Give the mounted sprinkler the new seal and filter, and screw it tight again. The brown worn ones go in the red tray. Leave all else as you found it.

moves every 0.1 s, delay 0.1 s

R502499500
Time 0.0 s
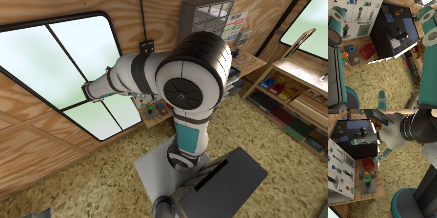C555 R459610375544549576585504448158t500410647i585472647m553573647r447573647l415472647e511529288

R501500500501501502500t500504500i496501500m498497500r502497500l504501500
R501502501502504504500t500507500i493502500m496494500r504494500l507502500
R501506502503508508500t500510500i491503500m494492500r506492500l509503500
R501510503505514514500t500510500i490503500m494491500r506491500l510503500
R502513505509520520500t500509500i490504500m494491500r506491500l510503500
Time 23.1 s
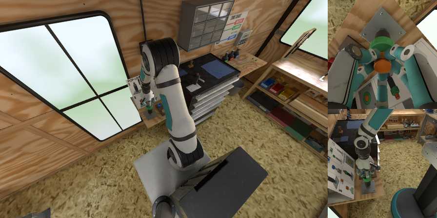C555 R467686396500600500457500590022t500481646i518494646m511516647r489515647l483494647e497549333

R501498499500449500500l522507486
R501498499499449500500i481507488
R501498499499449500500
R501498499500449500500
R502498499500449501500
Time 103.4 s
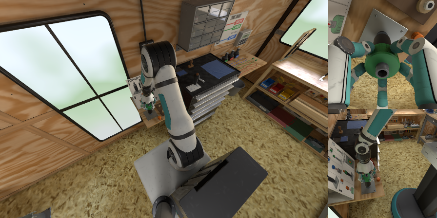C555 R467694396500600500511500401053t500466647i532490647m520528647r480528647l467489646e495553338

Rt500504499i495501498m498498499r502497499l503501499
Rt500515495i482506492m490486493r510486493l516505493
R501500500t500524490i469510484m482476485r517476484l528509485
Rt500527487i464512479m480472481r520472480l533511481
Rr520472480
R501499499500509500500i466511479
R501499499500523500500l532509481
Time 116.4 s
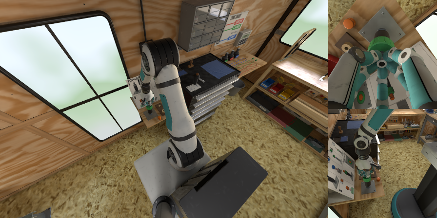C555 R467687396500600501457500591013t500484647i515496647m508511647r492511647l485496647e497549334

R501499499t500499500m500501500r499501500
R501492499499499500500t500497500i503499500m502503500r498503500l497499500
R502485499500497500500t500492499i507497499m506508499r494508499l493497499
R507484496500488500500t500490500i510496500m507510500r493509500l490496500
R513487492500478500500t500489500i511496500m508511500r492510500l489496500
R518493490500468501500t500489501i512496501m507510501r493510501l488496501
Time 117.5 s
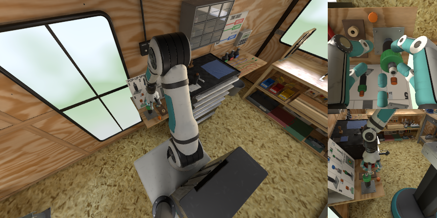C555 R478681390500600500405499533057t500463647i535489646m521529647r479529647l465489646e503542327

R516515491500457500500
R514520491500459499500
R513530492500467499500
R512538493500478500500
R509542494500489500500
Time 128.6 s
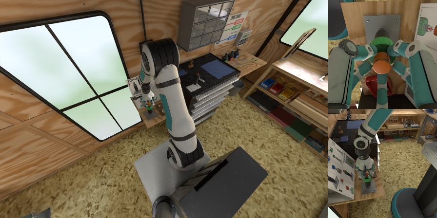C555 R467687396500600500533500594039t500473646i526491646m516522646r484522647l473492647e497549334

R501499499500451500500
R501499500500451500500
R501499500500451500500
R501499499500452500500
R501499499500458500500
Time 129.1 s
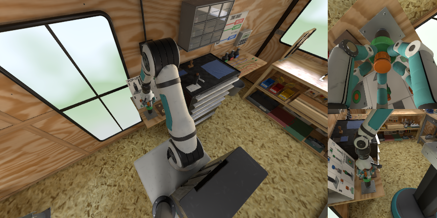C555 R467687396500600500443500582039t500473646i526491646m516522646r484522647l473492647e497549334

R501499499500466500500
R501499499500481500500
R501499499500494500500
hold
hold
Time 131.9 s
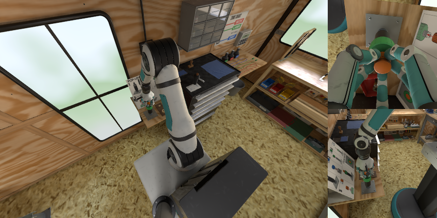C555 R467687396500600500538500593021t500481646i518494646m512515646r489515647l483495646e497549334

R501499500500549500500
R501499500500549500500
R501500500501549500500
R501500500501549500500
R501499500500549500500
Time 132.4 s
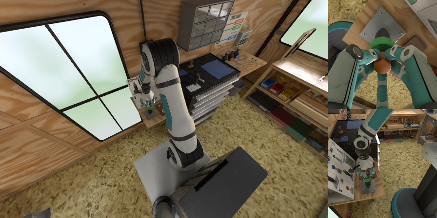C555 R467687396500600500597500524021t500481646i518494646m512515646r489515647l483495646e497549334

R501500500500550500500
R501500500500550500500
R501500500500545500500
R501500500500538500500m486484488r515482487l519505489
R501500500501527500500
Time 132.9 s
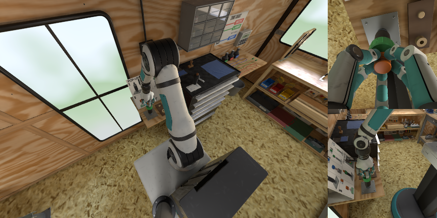C555 R467687396500600499578500437021t500481646i518494646m512515646r489515647l483495646e497549334

R501500500501512500500
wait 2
R501500500500499500500t500511494i485505491m489488491r512486490l515504492
Rt500504498i495502497m496496497r504495497l505501497
R502500500500499500500t500499500i500499500m501500500r500501500l499500500
Ri501500500
R501500499500499500500t500499500i501500500m501500500r500500499
R501500499500497500500t500499500i501500500m500501500r500500499l500500499
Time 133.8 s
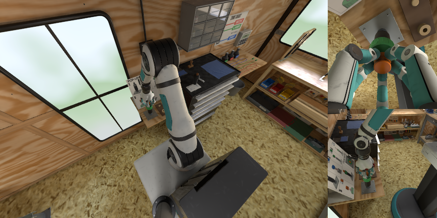C555 R467687396500600500561500421025t500480647i519494646m512516647r488517648l481494647e497549334

R501500499500487500500t500497500i503499500m501502500r499502500l498499500
R501500499500475500500t500493500i507497500m504506500r495507500l493497500
R501499500500463500500r495507499l493497500
R502499500500455500500t500496500i504498500m503504500r497504499l495498500
R502499499500451501500
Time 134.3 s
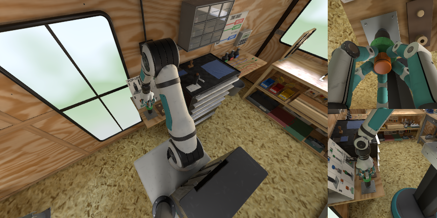C555 R467687396500600500585500448036t500474647i525492646m515521647r485521647l476492646e497549334

R501499499500450501500
R501499500500451500500
R501499500500451500500
R501499499500450500500
R501499499500450500500
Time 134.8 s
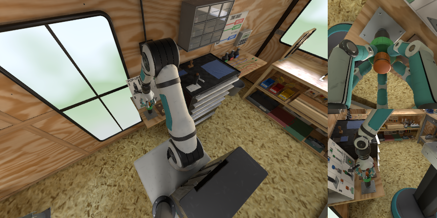C555 R467687396500600500593500538039t500473647i526491646m516522647r483523646l474491646e497549334

R501499499500450500500
R501499500500451500500
R501499500500451500500
R501499500499450500500
R501499499499450500500
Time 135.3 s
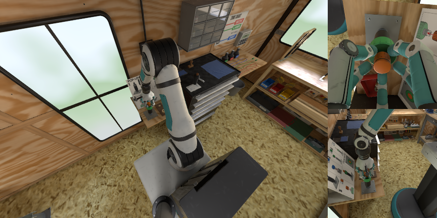C555 R467687396500600500523499597039t500473647i526491646m516522647r483523646l474491646e497549334

R501499499500451500500
R501499499500451501500
R501499499500450501500
R501499500500450500500
R501499500500452500500
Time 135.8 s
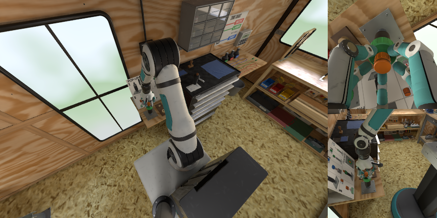C555 R467687396500600500434500575039t500473647i526491646m516522647r483523646l474491646e497549334

R501499500500458500500
R501499499500466500500
R501499499500481500500
R501499499500494500500
hold
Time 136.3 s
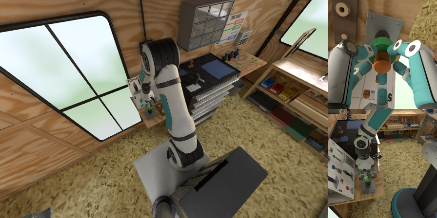C555 R467687396500600500401500516039t500473647i526491646m516522647r483523646l474491646e497549334

hold
Rt500504500i497501500m498497500r502497500l503501500
Rt500505500i496502500m497496500r503496500l504502500
Rt500505500i496502500m497496500
Rt500505500i495502500m497496500r503496500l504502500
Rt500505500i495501500m497496500r503496500l504501500
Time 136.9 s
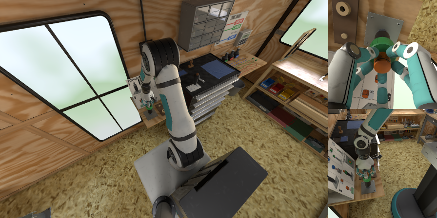C555 R467687396500600500401500516031t500478647i523493647m514519647r486519647l477493646e497549334

Rt500505500i495501500m497496500r503496500l504501500
Rt500501500i495501500m497495500r503496500l505501500
Ri499500500m499499499r500499500l502501500
R501500500t500507496i492503495m494493495r505493495l507502496
Rt500513493i484505491m490486490r510487491l515505491
Rt500517491i479507487m487482487r513482487l520507487
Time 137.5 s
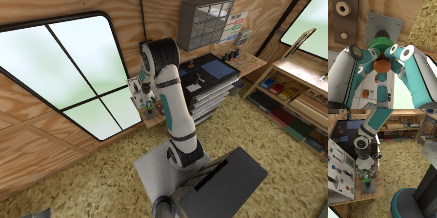C555 R467686396500600500401500516024t500480647i519494647m512516647r488516647l481494647e497549334

Rr512483488
R501499500500507500500
R501499500500521500500m488482487
R501499500501534500500l518506489
R501499500501543500500
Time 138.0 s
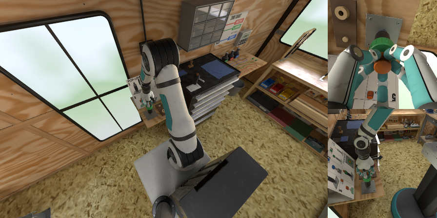C555 R467687396500600500405500530021t500482646i517494646m511515646r489516646l482494646e497549334

R501499500500548500500
R501499500500550500500
R501499500500550500500
R501499500500550500500
R501499500500550500500i481508488r511482488
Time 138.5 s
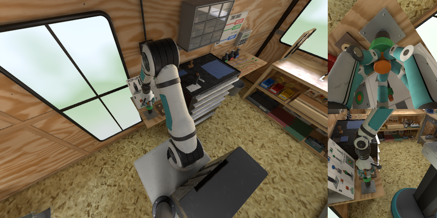C555 R467687396500600500464500593021t500482646i517494646m511515646r489516646l482494646e497549334

R501499500501550500500
R501499500501550500500
R501499500500550500500
R501499500500550500500
R501499500500550500500
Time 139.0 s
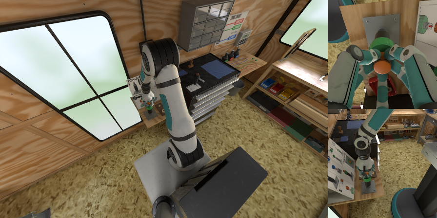C555 R467687396500600500555500583021t500482646i517494646m511515646r489515646l482494646e497549334

R502499500500549500500
R502499500500549500500
R501500499500548500500
R501500499500544500500
R502499499500536499500
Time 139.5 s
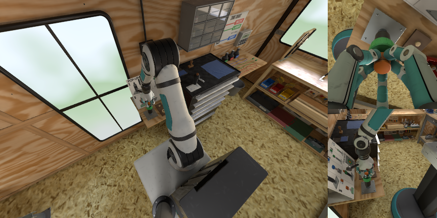C555 R467687396500600500600500505021t500482646i517494646m511515646r489516646l482494646e497549334

R502500499500529499500i481510488m487483488r509481488
R501500500500523500500
R502499500500517500500
R502500499500511500500i482512488r508480488l518503490
Rm484485488r506479488l519502490
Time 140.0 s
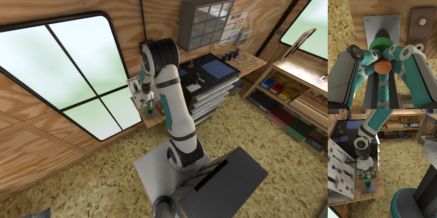C555 R467687396500600500589500455021t500482646i517492646m513514646r491517646l482496645e497549334

R502499500500502500500i482513487m483486488l518500490
hold
hold
R502500500500501500500t500508497i490507495m491493495r504489495l510500496
R502499500500502500500t500499500i499500500m500499500r500499500l500501500
Ri501500500m500501500r499500500l499500500
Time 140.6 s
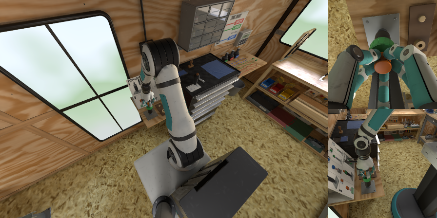C555 R467687396500600500587500451022t500482647i518493646m514513646r492517646l482497645e497549334

Rm500501500r499500500
Rt500500499i501501499m500501499r499500499l500499499
R501498499t500500499r499501499l500499499
R501493499t500495500i505499500m503504500r496504500l496498500
R501485499t500491499i508498500m503508500r493506500l492495500
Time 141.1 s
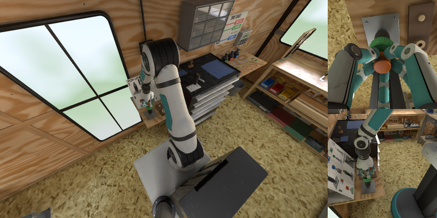C555 R467686396500600500586500449027t500479647i519492646m515515646r490519646l479496646e497549334

R501475499504500502500t500488500i511498501m505511501r491508501l489494501
R501467499508500504500t500489500i512497501m505512501r491508501l488494501
R502463498512500506500t500489500i512497500m506511500r492509500l488495500
R502464498514500507500t500490500i512497500m506510500r492509500l488496500
R502470498513500506500t500489500i512497500m507510500r492510500l488496500
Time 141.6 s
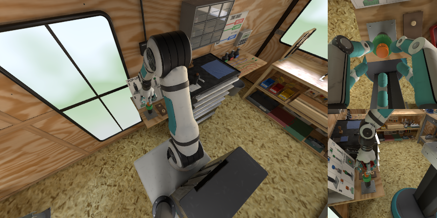C555 R467673396495599511586510450054t500465647i532489647m521528647r480529647l466489647e502540322

R501478499512500505500t500489500i512496500m507510500r492510500l488496500
R501486500509500504500t500488500i512496500m507510500r493510500l489496500
R501492499506500503500r495506500
hold
hold
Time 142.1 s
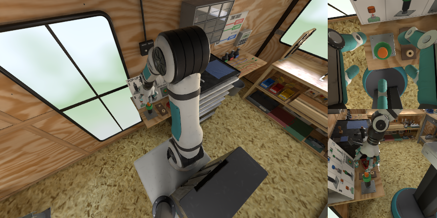C555 R467662396486594531584528454089t500447647i550484647m531542647r469542647l450484646e508534310

R501499500
hold
hold
hold
hold
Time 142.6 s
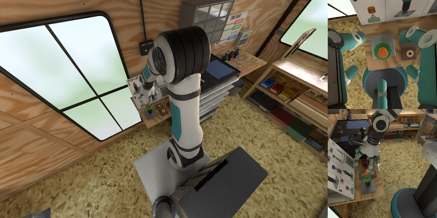C555 R467662396486594531584528454090t500446647i551483647m531543647r469543647l449483646e508534310

hold
hold
hold
hold
hold
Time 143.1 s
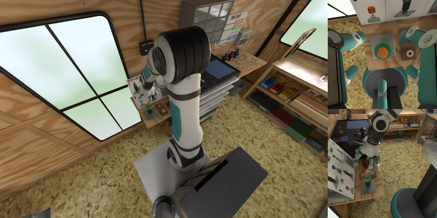C555 R467662396486594531584528454090t500446647i551483647m531543647r469543647l449483646e508534310

done
